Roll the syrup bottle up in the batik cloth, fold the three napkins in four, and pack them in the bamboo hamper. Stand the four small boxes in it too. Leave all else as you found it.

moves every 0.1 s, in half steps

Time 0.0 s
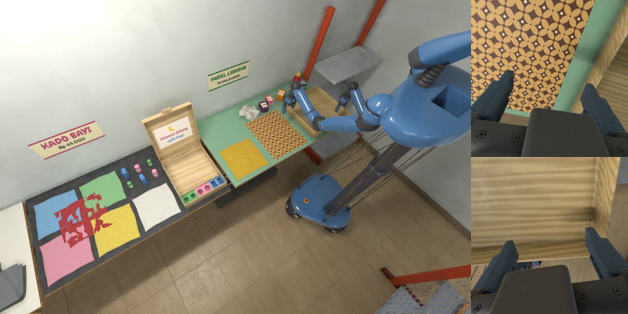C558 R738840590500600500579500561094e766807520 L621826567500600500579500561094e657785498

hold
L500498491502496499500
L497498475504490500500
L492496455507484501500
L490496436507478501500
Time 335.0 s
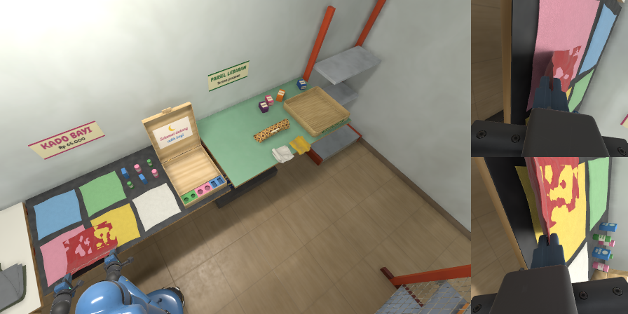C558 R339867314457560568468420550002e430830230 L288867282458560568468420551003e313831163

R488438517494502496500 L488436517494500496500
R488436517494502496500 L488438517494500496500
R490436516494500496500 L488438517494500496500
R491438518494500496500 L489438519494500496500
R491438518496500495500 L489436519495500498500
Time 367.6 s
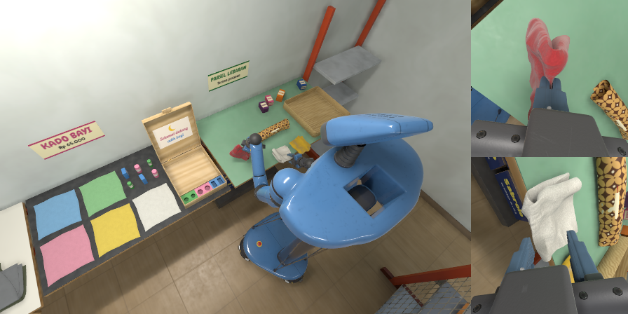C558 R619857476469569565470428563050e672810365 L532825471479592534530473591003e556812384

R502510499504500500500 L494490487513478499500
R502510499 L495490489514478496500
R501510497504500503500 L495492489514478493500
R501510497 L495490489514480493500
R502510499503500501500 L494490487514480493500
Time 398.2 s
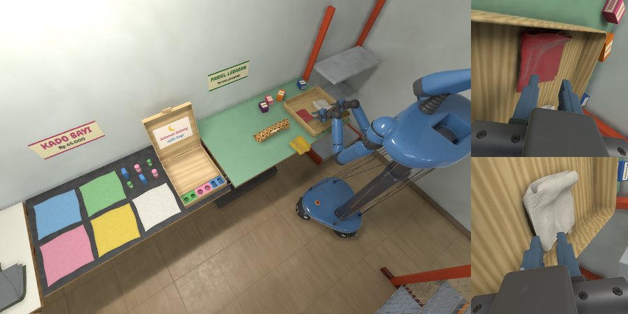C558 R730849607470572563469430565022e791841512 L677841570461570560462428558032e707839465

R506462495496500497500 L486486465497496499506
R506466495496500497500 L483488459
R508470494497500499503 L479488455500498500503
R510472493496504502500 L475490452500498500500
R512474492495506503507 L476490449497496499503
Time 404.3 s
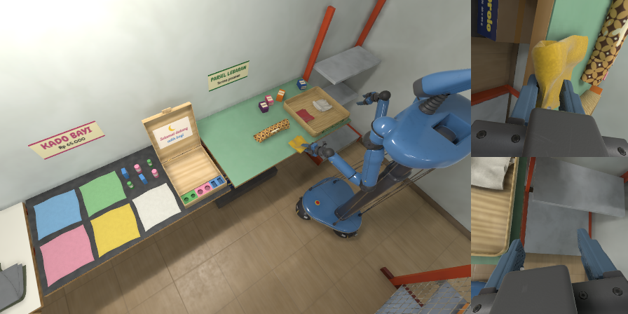C558 R779826603481577561565463566074e798841515 L653866508448558562463419545032e735833411

hold
L501500502
hold
L500500500502500499492
hold
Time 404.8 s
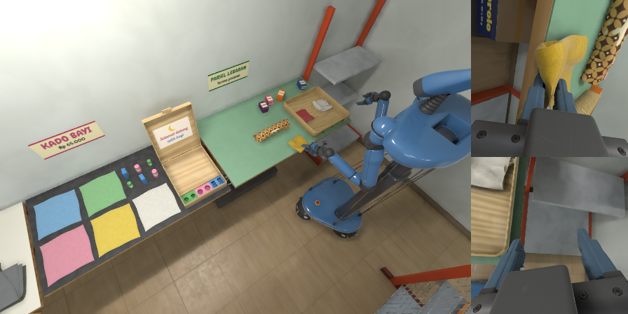C558 R779826603481577561565463566074e798841515 L653866508448558563463419545016e735834411

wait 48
L500500500500500500492
L502502499500500500492
L502502499500500500492
hold
L502500499498500501495
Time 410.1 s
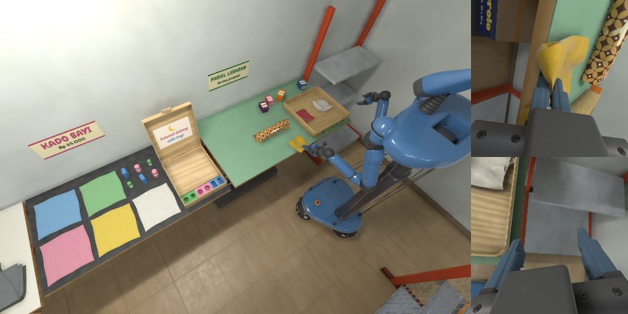C558 R779826603481577561565463566074e798841515 L653866508448558563463419545006e735833411

hold
hold
hold
L494490505502500499500
L490478511
L485466520
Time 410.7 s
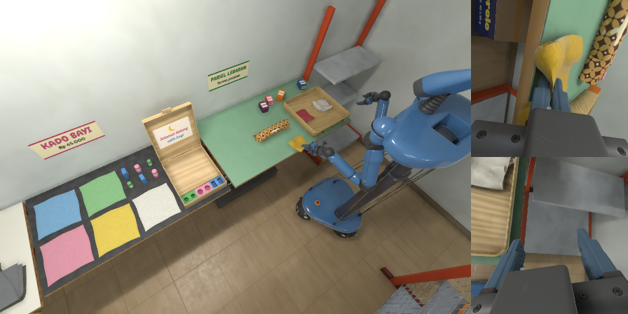C558 R779826603481577561565463566074e798841515 L652864509448558563463419545006e734834412

L481456525500502500500
L480450527500504500500
L479444530499506498500
L482442533498508496500
L484440532497508499500
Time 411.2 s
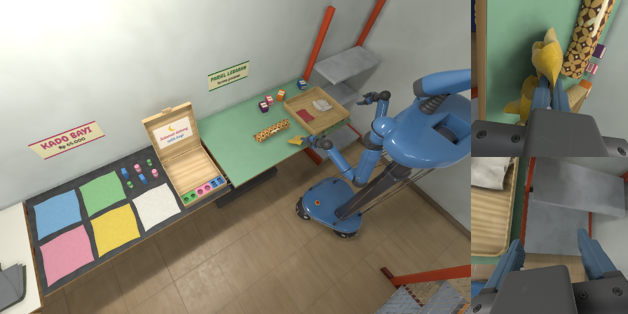C558 R779826603481577561565463566074e798841515 L647850517452559565464419547006e726839422

L485440534497508499500
L488442535496510497500
L491446533496510497500
L495450531497512499500
L500450533499520498500
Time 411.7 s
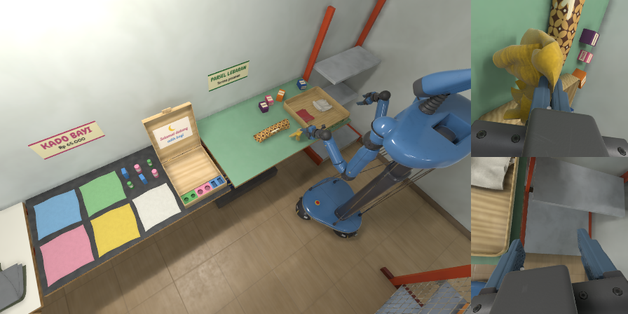C558 R779826603481577561565463566074e798841515 L644836525458561567467421552006e713842437

L504450538500526500500
L511452541500528500500
L516454543500530500500
L523458544500530500500
L529464544500530500500
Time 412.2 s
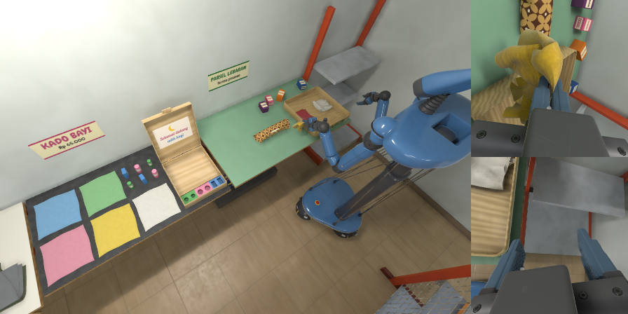C558 R779826603481577561565463566074e798841515 L648822538478562576482421559006e700841451

L534474539502530499500
L538484538502528499500
L544492537504528500500
L548496537506528499500
L552496540508528498500
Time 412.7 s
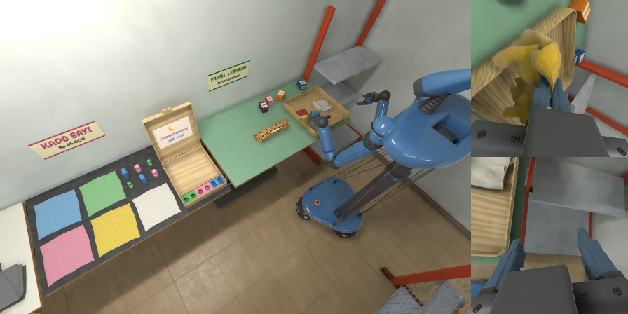C558 R779826603481577561565463566074e798841515 L657818547497560580497420560006e696840458

L555496543508528498500
L558496543506528499500
L562496544506528499500
L562498544508528498500
L562498544508528498500
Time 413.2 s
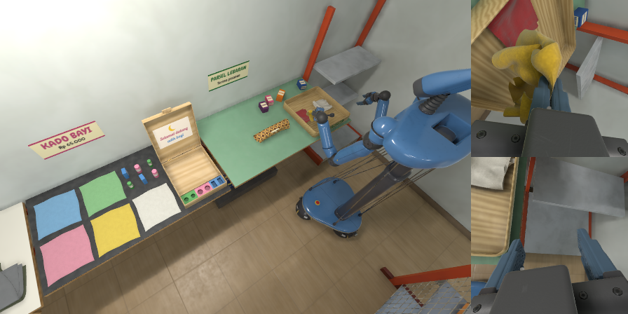C558 R779826603481577561565463566074e798841515 L675818560522554581512416553006e695839462

L562496544508528498500
L562496542508528498500
L558498539508524498500
L559500536507522497500
L559502536508520494500
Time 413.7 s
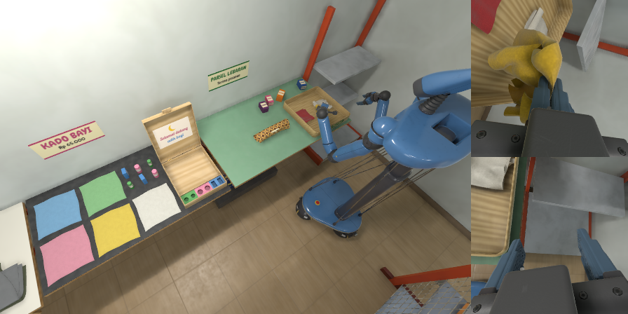C558 R779826603481577561565463566074e798841515 L690817571540548578521412543006e696837469

L558506535508518494500
L559510532509518496500
L561512531509518496500
L561514531508518494500
L560516529510518493500
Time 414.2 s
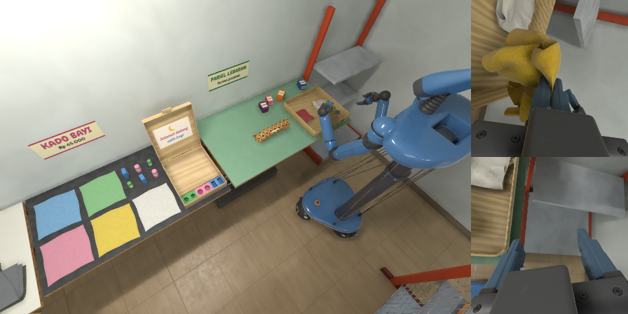C558 R779826603481577561565463566074e798841515 L707820580556540573524408532006e698836473

L557518528510518493500
L557520528508516494500
L556520529506514495500
L553522528505510496500
L551526529505508496500
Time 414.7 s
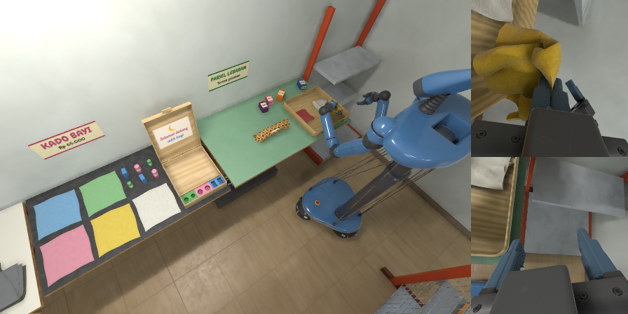C558 R779826603481577561565463566074e798841515 L725826589569531565522405522006e701834477

L550530527505508496500
L547532524505508496500
L541530522505506496500
L533524518504504498500
L521518512502502499500
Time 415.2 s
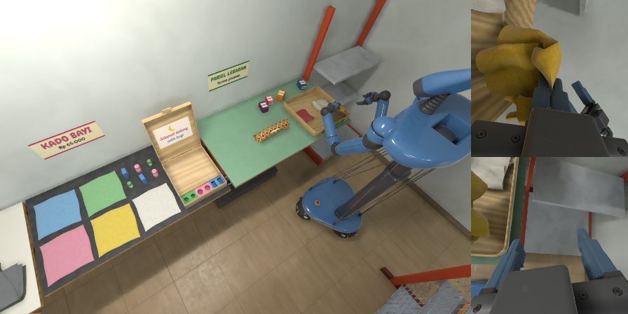C558 R779826603481577561565463566074e798841515 L737834596574526562520403516006e704833481

L511510504
hold
hold
L500498500
hold
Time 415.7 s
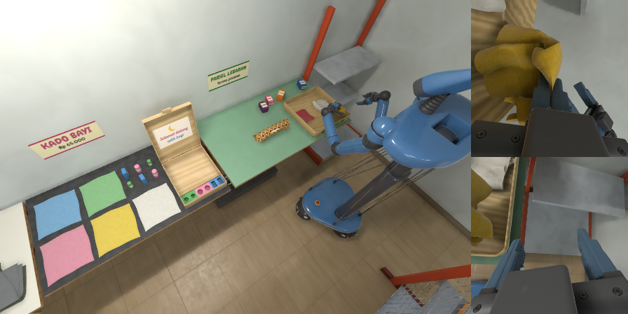C558 R779826603481577561565463566074e798841515 L738836596575525562520403516006e704833482

hold
hold
hold
hold
hold
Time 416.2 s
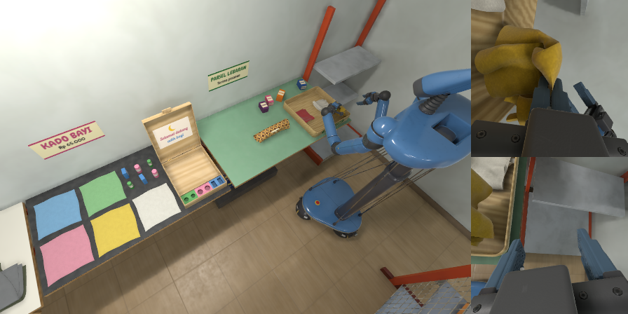C558 R779826603481577561565463566074e798841515 L738836596575525562520403516006e704832482

hold
hold
hold
L503504501
L506510504502502499500
L511516506
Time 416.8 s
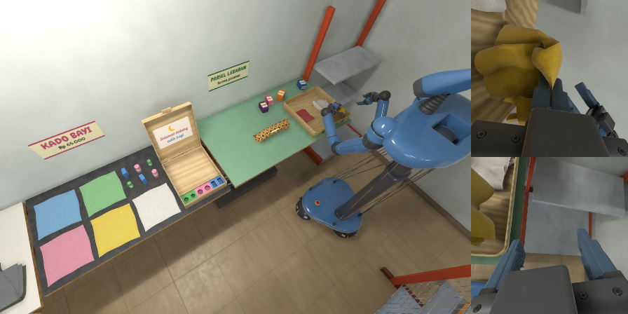C558 R779826603481577561565463566074e798841515 L739837597575525561519403516006e704832482

L512520507502500499500
L509522505503500496500
L505522502
L499520498
L493518494
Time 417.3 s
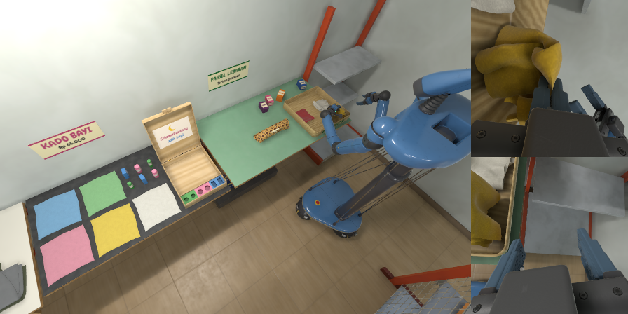C558 R779826603481577561565463566074e798841515 L740843598576523561518403514006e705832482

L484520490
L478518486
L475516485
L477514484
L477514484499500503500
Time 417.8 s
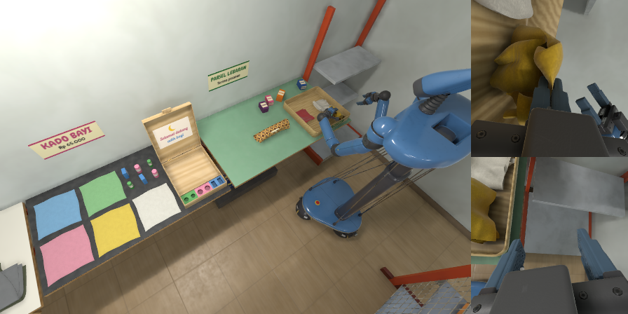C558 R779826603481577561565463566074e798841515 L735847594576523561518403514006e703834479

L477512484497500504500
L477510484495500504500
L477508484496500506500
L475508485496500506500
L477510484495500504500
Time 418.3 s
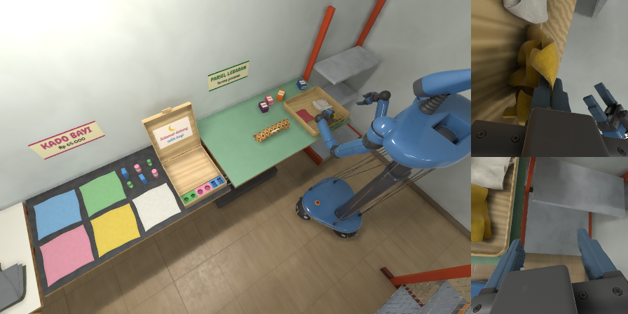C558 R779826603481577561565463566074e798841515 L728851590574529561523404518006e702835476

L477510484495500504500
L477510484494500507500
L476510487494500507500
L476512487494500507500
L477514484493500510500
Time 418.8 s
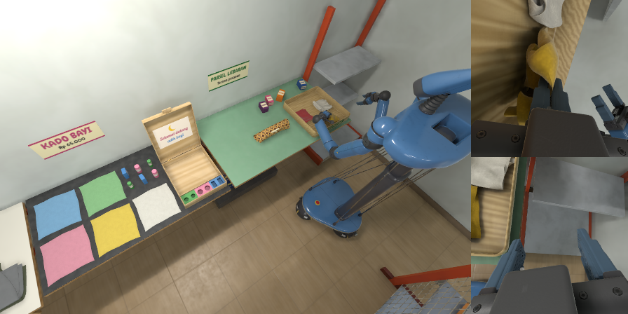C558 R779826603481577561565463566074e798841515 L721854586572537559528407523006e700835474

L477514484492500511500
L477516484492500511500
L478516486492500511500
L481518487490500511500
L481520487490500511500
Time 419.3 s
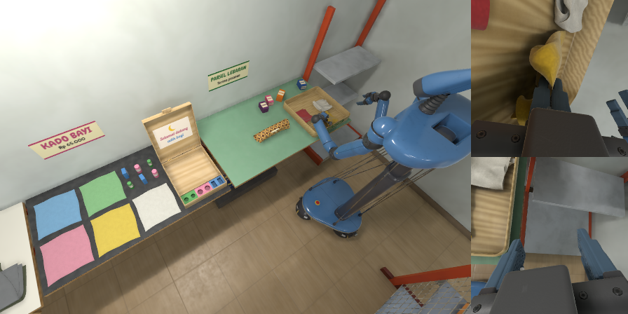C558 R779826603481577561565463566074e798841515 L715859582568549555538413531006e700836473

L481522489490500511500
L484522490492500511500
L488516493493500510500
L493512494494500507500
hold
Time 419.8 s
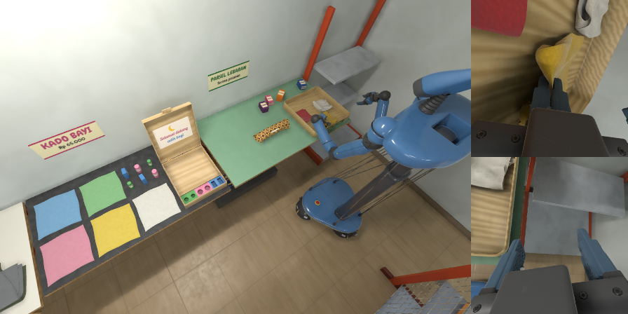C558 R779826603481577561565463566074e798841515 L712863580563557552544418536006e699836473

hold
L500500500
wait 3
L503496501500500500522
L504492503
L504488505
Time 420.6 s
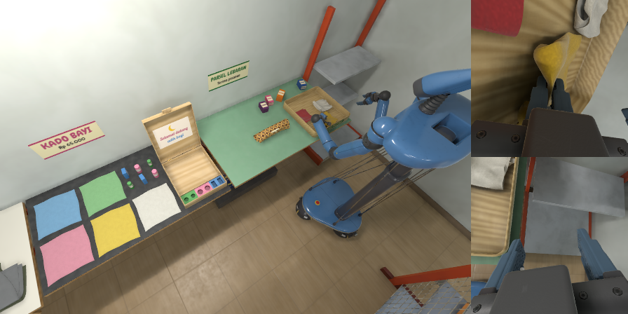C558 R779826603481577561565463566074e798841515 L712862580563557552544418536018e699836474

L506488504
L505492502
L500498500500500500487
L489498492497500504500
L479496483494500507500
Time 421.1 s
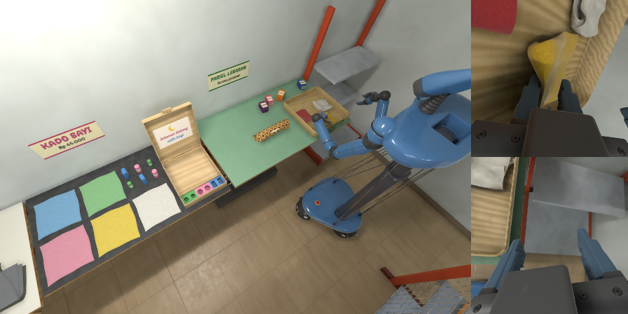C558 R779826603481577561565463566074e798841515 L712861580562559551546419537028e699835474

L468490473490500511510
L460482466488500512507
L458468467488498512500
L460456470488496512519
L464442475490492511500
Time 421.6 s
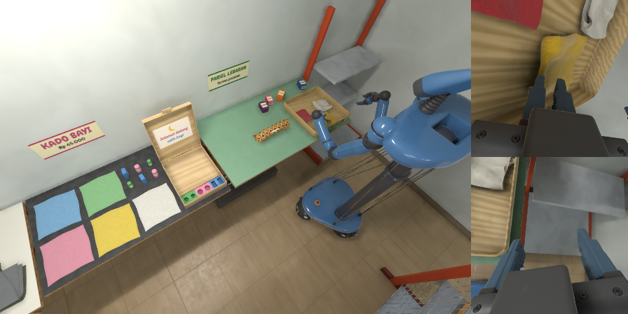C558 R779826603481577561565463566074e798841515 L702854572555570546553428545015e697835473

L470434479493488508523
L471434480494488507500
L468444480493486508517
L465462477492482506500
L464480475493478503500
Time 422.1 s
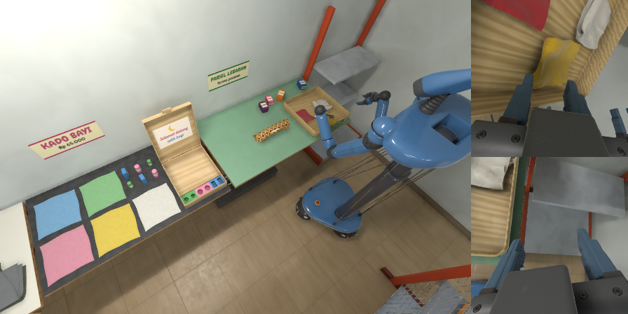C558 R779826603481577561565463566074e798841515 L692838565542577548550436559043e695834475

L476492482496484502500
hold
hold
hold
hold
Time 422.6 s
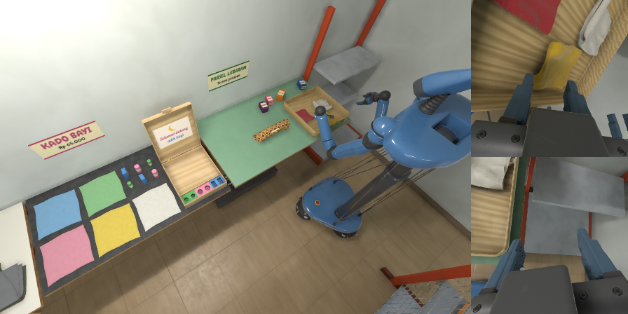C558 R779826603481577561565463566074e798841515 L690838564539578549547437562043e695835473

L480496481498486501506
L458494462495472503511
L448494451493466503500
L447494448495466503513
L444496447495466503500
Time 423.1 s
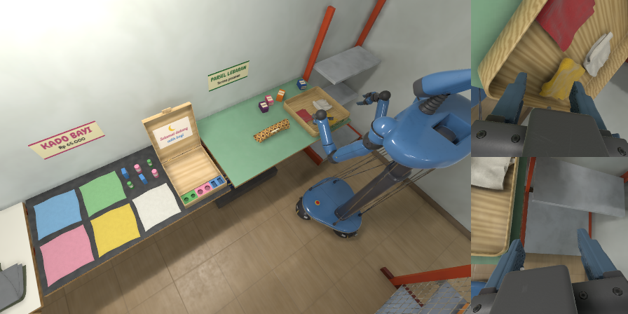C558 R779826603481577561565463566074e798841515 L678836553523581554530441575061e695837467

L444496447493468503505
L443498445493468503500
L443498445493466503505
L444500447492466502500
L445500449494470501503
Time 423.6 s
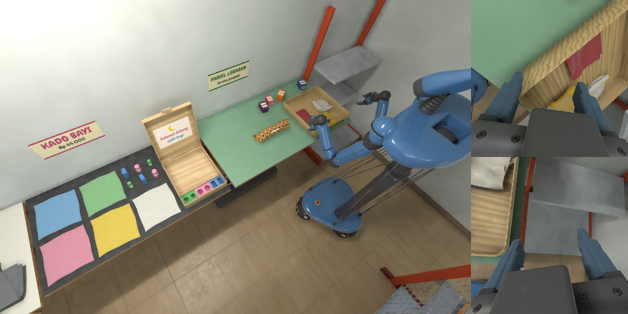C558 R779826603481577561565463566074e798841515 L662836538504585553506447584074e696839460

L448502449494472501500
L448506451493474499500
L449508453493476499500
L448510451493476499505
L448512451493476499500
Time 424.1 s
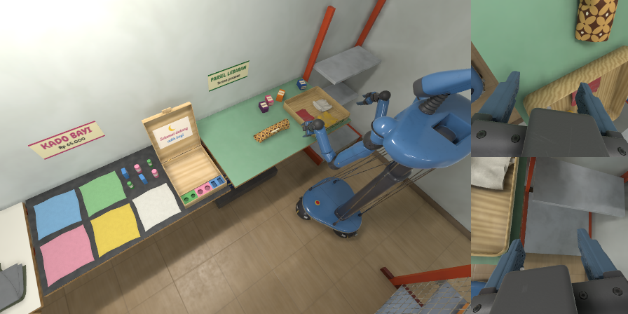C558 R779826603481577561565463566074e798841515 L648838525493588548484452586079e694840456

L448516451493476499503
L449518453493476499500
L447520454493476499503
L447522452490474498500
L449524453492474497500
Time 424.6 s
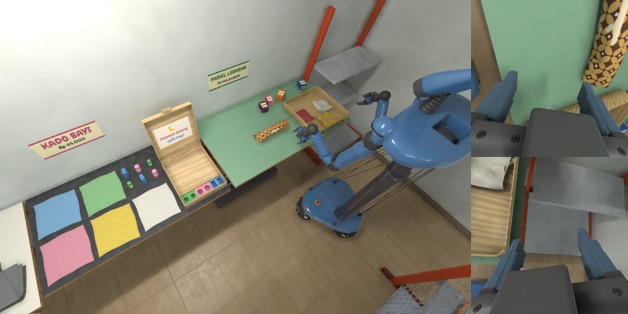C558 R779826603481577561565463566074e798841515 L633844512485591538463459583085e693840453

L453522456493478499500
L456522459494480501503
L465516468496484500500
L476512478496488500500
L489506490
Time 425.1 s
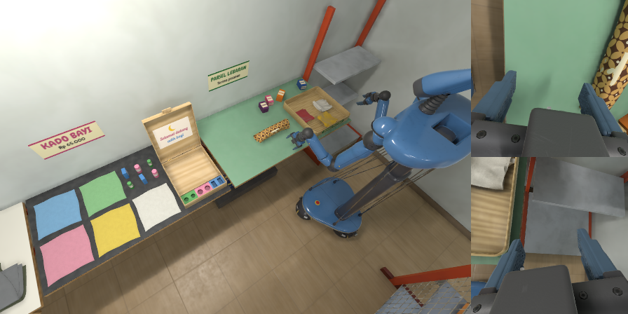C558 R779826603481577561565463566074e798841515 L624848503480593532451463579088e691840451

L496502497500498500500
hold
hold
R500498500 L500498500
R500488500e499492503 L500488500e498492501
R500474500e501476502 L500472500e498476501
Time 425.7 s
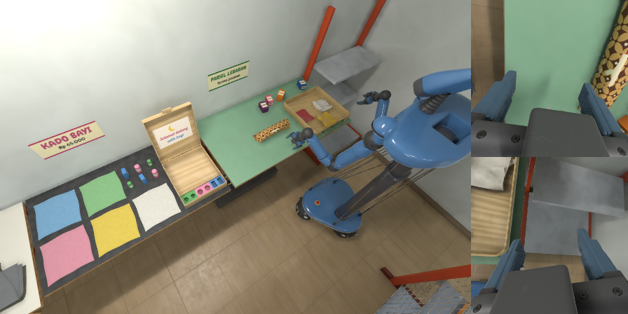C558 R779824603481577561565463566074e798840515 L623847503480593532451463578088e691839451

R500460500e499462503 L500458500e498462501
R500454500e500458504 L502454499e498458501
R502456499e499458503 L502456499e500458500
R502466499e501460493 L500466500e504460498
R500482500e501476493 L500484500e504476498
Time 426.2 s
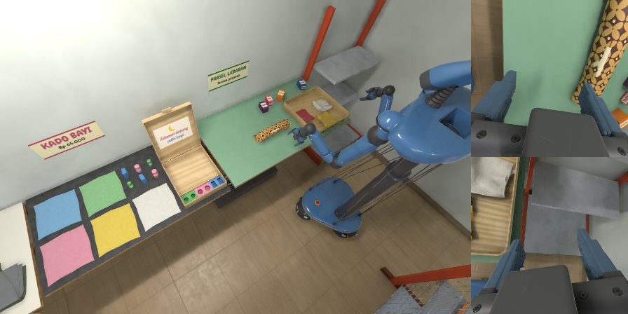C558 R779814603481577561565463566074e798830516 L623836503480593532451462578088e691828452

hold
L500500500
hold
hold
hold
B502500500
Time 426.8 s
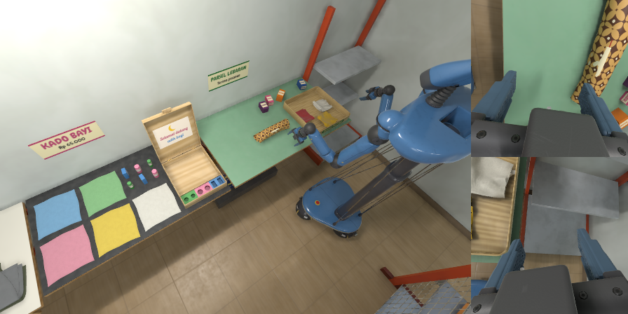C558 R779813603481577561565463566074e798829515 L623836503480593532451463578088e691828451

B507500500
B513499500
R497502504 B519499499
B524499499
B529498499
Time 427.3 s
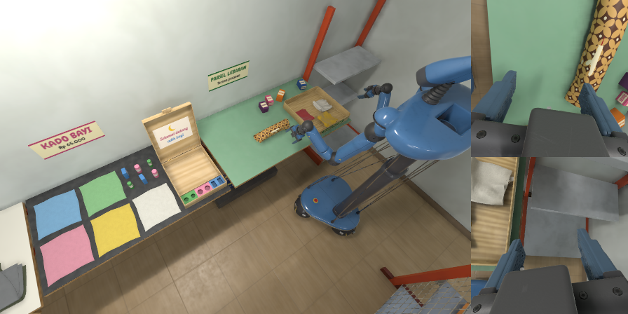C558 R776813609481577561565463566074e794829522 L620836510480593532451462578088e687828458

B532498500
B534498500
B536498499
B537497499
B537498499
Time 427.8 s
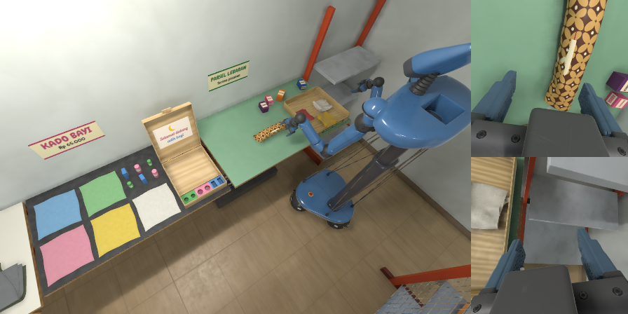C558 R766813626481577561565463566074e785829539 L610836527480593532451462579088e678828475

B537498499
B535498499
B532498499
B528498499
B525498500
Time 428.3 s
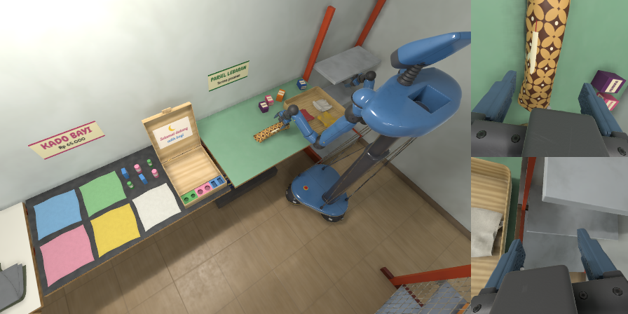C558 R758814642481577561566463566074e776829555 L602836543480593532451463579088e669828492

B520499500
B514499500
B508499499
hold
hold
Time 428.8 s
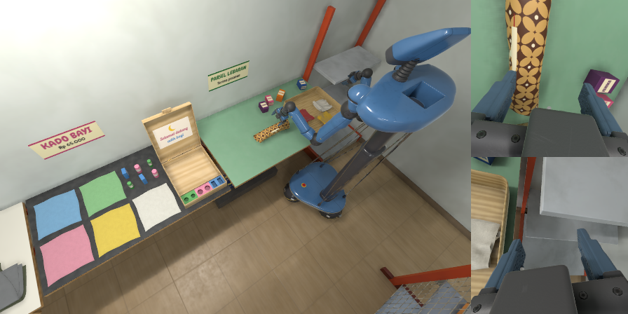C558 R755814649482577561566463566074e773829561 L598836551481593532451463579088e666828498

hold
hold
hold
L499502503
L500508500497500499500
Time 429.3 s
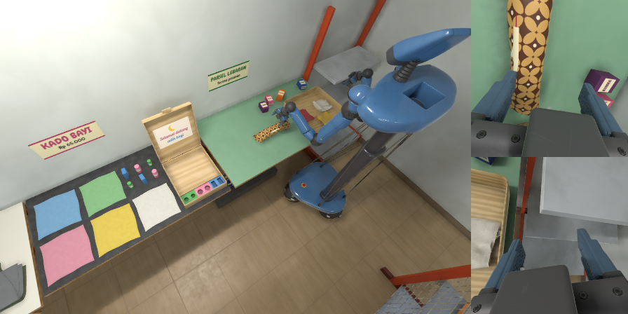C558 R755813648481577561566463566074e773829561 L598836550480593532451462579088e666828498

L499516498494500496500
L498526496490500493500
L498536496488498493500
L498542496487498491500
L498544496485500492500
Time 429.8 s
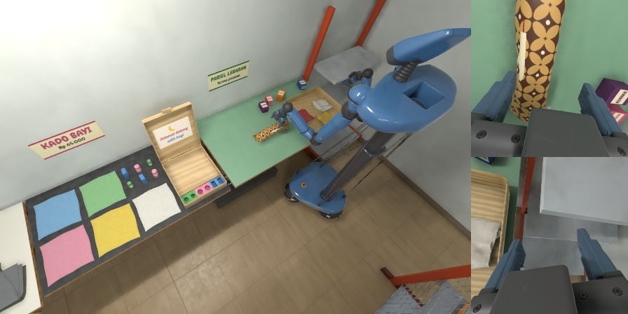C558 R755813648481577561566463566074e773829561 L598844549486596523449473581088e665827499

L499546498487500491500
L499546498488500493500
L499544498491500495500
L499542498494500496500
L500542500494500496500
